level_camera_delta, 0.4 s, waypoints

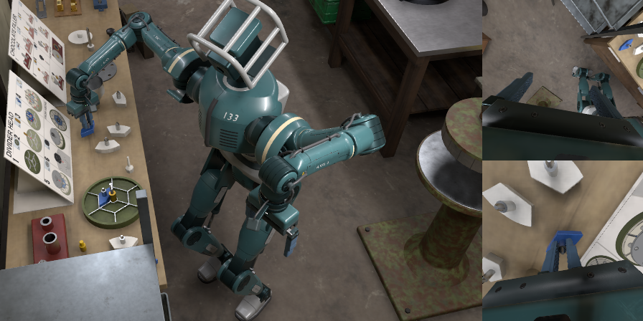R -508 1376 1449, 0 100 0, -61 0 -79, 15. L 110 1011 714, 0 100 0, -70 0 72, 110. Base. Camera 1426, 3 73 68, 100 -4 0

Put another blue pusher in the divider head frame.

R502408490500500500485 L501501500 B500500500
